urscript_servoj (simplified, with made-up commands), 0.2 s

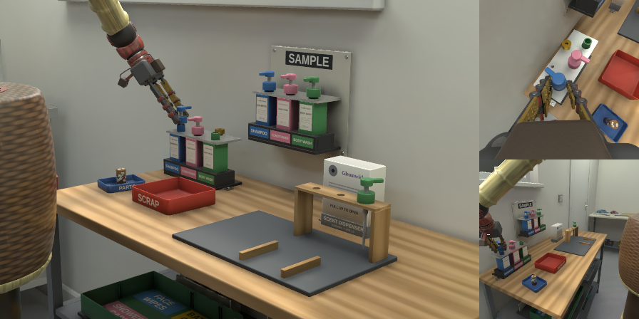R joints -50 60 22 46 -42 59 114, 657 493 174, 44 -37 -82, -64 -77 0, 33. Torso joints 422. Base. Camera -69 -1326 517, 44 87 -23, 89 -45 1
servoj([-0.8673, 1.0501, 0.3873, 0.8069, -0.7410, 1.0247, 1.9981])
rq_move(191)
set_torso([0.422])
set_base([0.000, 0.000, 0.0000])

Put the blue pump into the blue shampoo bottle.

servoj([-0.8670, 1.0486, 0.3988, 0.7921, -0.7381, 1.0279, 1.9938])
rq_move(205)
set_base([0.000, 0.000, 0.0001])
